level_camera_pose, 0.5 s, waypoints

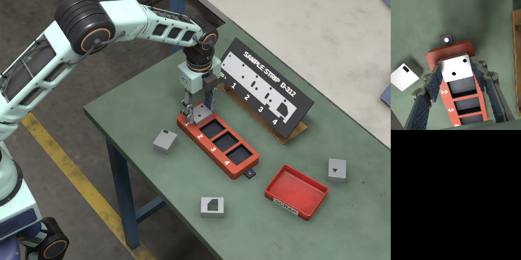R 2 1353 1092, 0 100 0, 77 1 64, 55. Camera 1411, 0 80 60, 100 1 0
R501838523500600500577501564055

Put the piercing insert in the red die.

R501839523500600499577501564068
